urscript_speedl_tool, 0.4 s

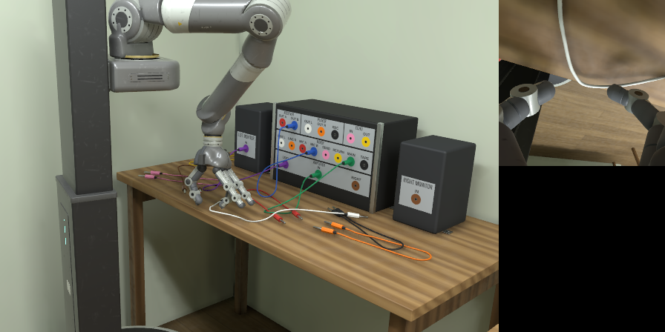R -102 562 1601, -1 99 -17, 87 -7 -48, 64, tips 0 -45 166, 30 125 157, 0 42 171, -30 125 157. Camera 599, 1 27 96, 100 -3 0

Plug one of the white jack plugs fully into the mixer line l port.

speedl(in_tool([0.013, 0.005, -0.118, 0.12, 0.37, 0.00]), a=5)
rq_move(151)
set_thumb([0.000, 0.001, 0.003])
set_index([0.000, 0.000, 0.000])
set_middle([0.000, 0.000, 0.000])
set_ring([0.000, 0.000, 0.000])
